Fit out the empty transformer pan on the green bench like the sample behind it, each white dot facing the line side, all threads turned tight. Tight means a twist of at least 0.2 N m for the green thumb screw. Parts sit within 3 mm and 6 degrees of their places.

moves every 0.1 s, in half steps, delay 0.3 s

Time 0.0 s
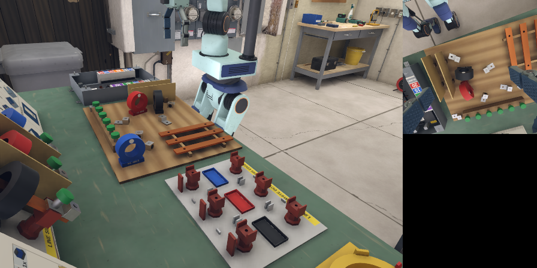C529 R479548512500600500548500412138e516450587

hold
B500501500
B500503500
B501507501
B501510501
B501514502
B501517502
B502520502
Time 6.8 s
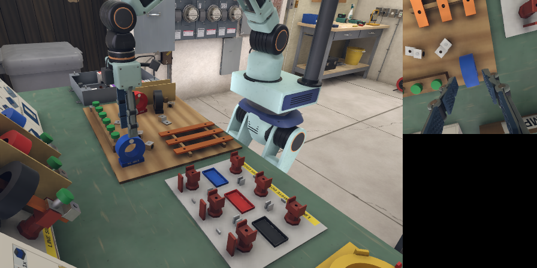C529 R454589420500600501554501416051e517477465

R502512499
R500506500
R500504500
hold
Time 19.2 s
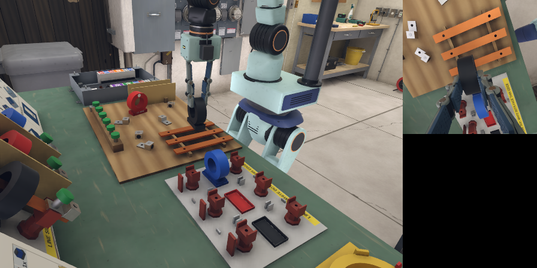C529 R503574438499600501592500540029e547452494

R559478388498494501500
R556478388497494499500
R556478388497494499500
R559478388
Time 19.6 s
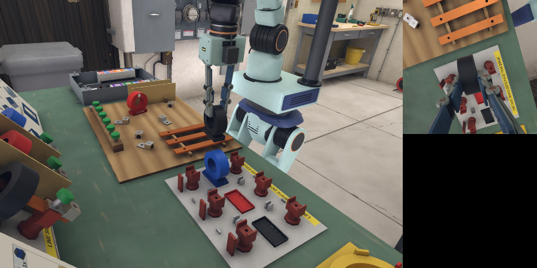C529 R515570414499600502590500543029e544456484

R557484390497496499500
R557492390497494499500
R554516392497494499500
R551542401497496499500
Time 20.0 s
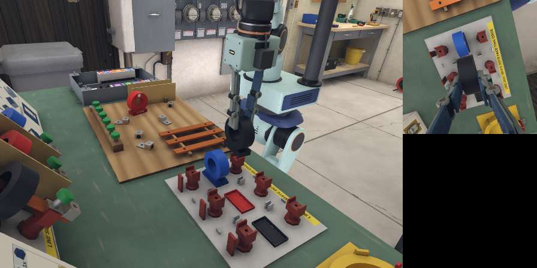C529 R528565390499600502588500547029e543462469

R539574420497496499500
R527594442
R514596467
R506580487
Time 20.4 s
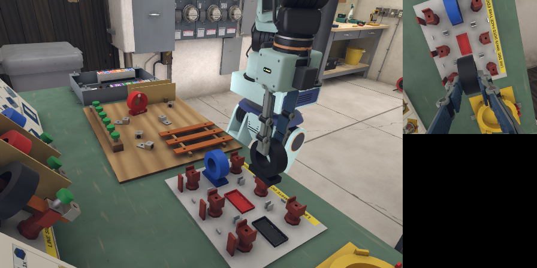C529 R540569367499600501587500550029e544475451

R501556497
R498532501
R498516501
R498508501
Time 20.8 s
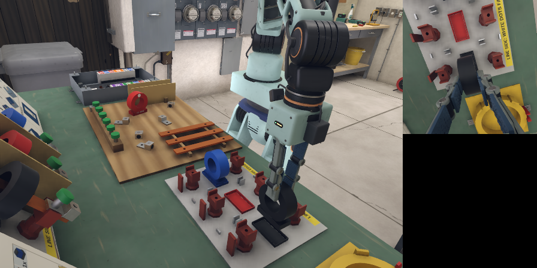C529 R545589358499600501586500551029e544486440

hold
hold
hold
hold
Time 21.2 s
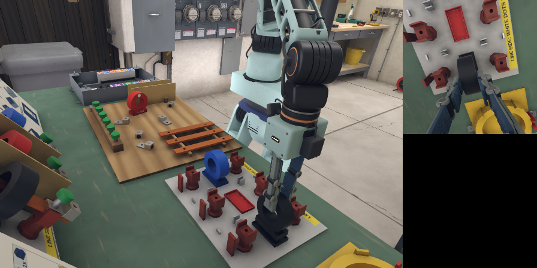C529 R545595358499600500586501551029e544488438

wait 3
R499504503
R499512503
R501516502
R500512500
R500508500
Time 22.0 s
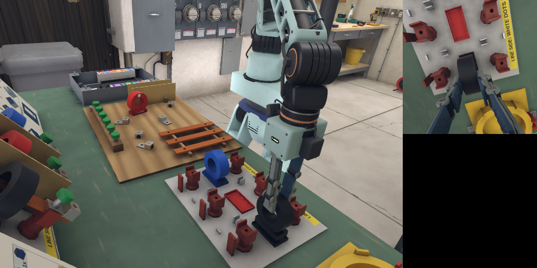C529 R545595358499600500586501551029e544488438

R498504501
hold
hold
R500500500501500502514
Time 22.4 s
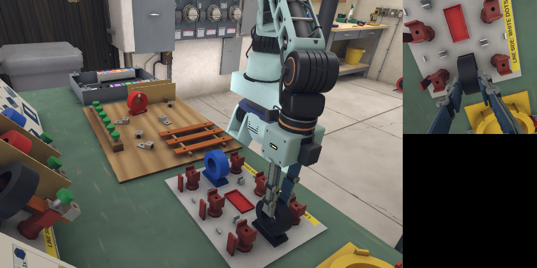C529 R545599358499600500586500551029e544490438

hold
hold
hold
R501490502
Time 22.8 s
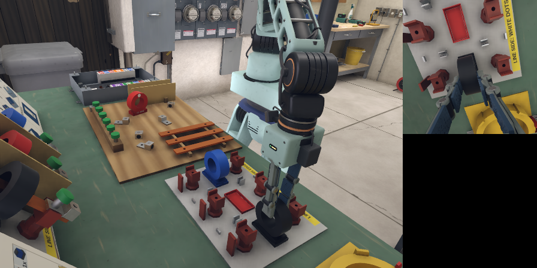C529 R545599358499600500586500551031e544490437

R501470502
R495444508
R487424518500504500500
R472432542500510500500
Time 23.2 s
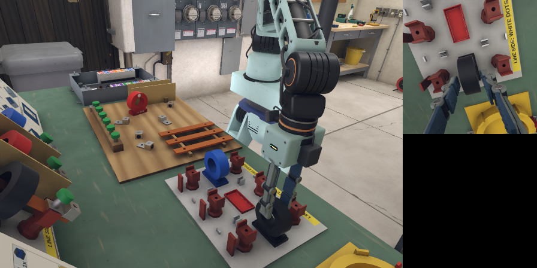C529 R545598358499600501586501551044e544490437

R454460570500518500500
R436486593502524499500
R428496603502526499500
R428498606502526499500
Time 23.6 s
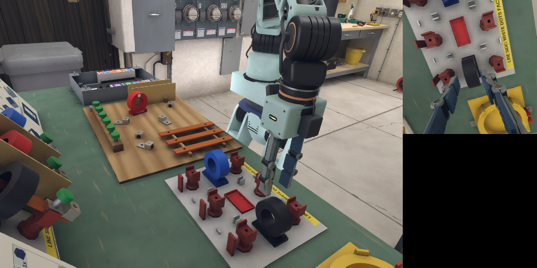C529 R542585363499600500588501548044e543481444

R429498607500526500500
R427498609500526500508
R427498609503526501500
R428500606503528501500
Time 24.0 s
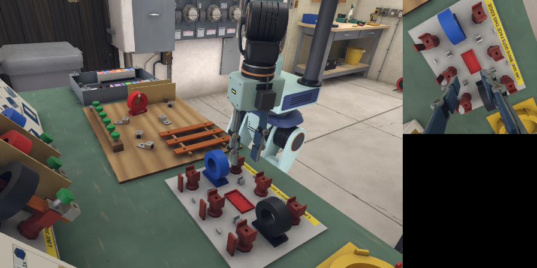C529 R527583384499600500595501531044e539469460

R428500606502528499500
R426498607502526499500
R428498606503526501500
R428498606503526501500
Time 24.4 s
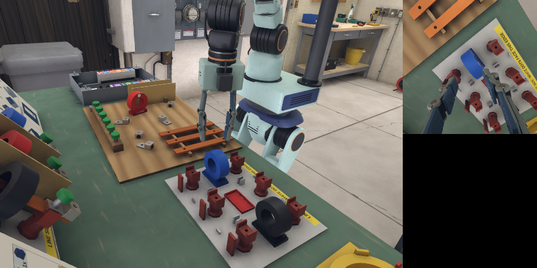C529 R511582407499600500599501511052e538461474

R427498609500528500500
R427498609500528500500
R427500609503526501500
R428500606503526501500
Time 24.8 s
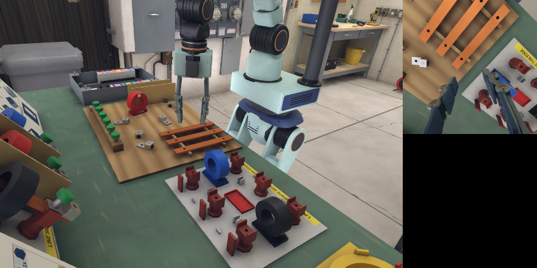C529 R495582430500600501600500491052e537457485

R426498607501528502500
R428498606501528502500
R426498607500526500500
R428500606502526499500
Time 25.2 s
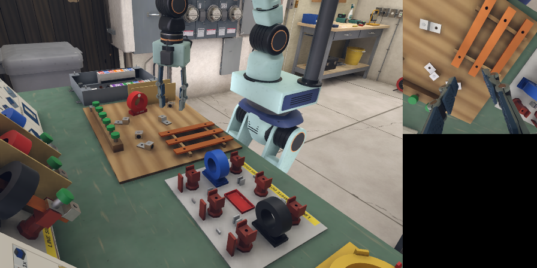C529 R480582453500600500596500471052e535456493

R426498607503528501500
R429498605501526502500
R428498606501526502500
R433502600501526502500
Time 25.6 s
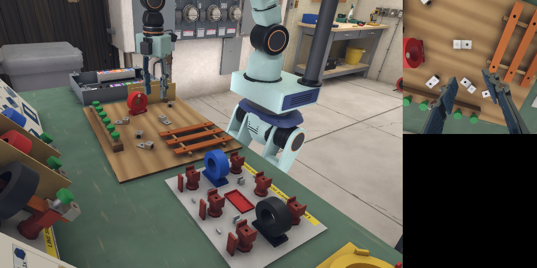C529 R464581477501600500588499453052e529457498

R442506584501522502500
R460512559501514502500
R476520532501508502500
R491522513
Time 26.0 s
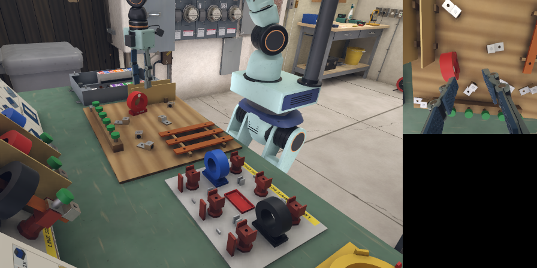C529 R448581499501600500577500436052e520461503

R498516504
R500508500
R499502498500500500500
hold
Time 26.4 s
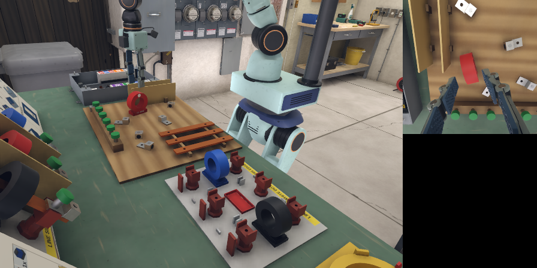C529 R442585508500600500572500431052e515465506

hold
hold
R500516500
R500530500
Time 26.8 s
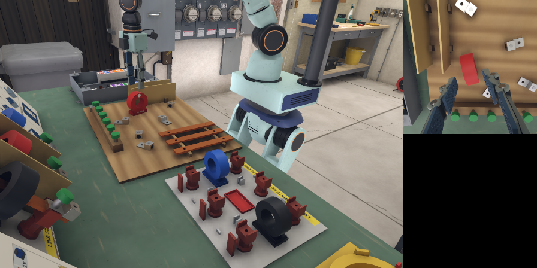C529 R442586508500600500572500431052e514465505

R500542500
R500542500
R502534499
R502524499
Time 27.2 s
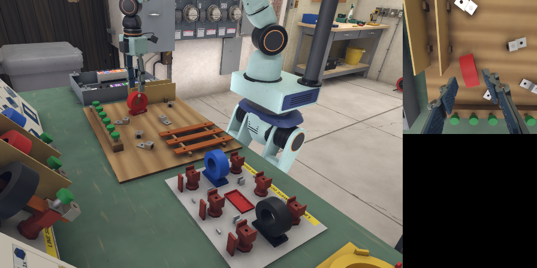C529 R442590508500600500572500431052e513466505

R500512500
R500506500
hold
R500502500
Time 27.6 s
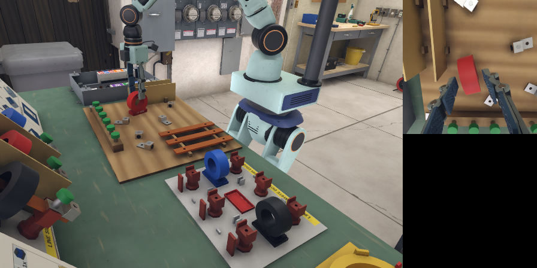C529 R442597507500600500572500431052e509469505

R500500500500500500460
R500500500500500500460
R500500500500500500460
R500500500500500500460
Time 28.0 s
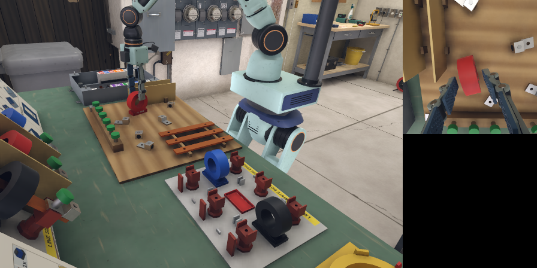C529 R442597508500600500572500431052e508469505

R500500500500500500470
hold
hold
hold
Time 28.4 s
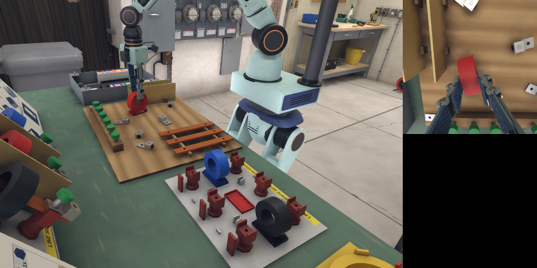C529 R442597508500600500572500431029e508469505

R502482499
R506466491500498500500
R522460467501490502500
R542464440500482500500
R559468414500476500500
R568470402500470500500
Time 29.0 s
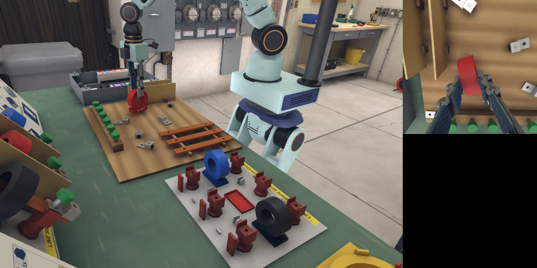C529 R443593506500600500573500432030e510468505

R572472397500468500500
R573470396499468498500
R570470398499470498500
R572470397499470498500
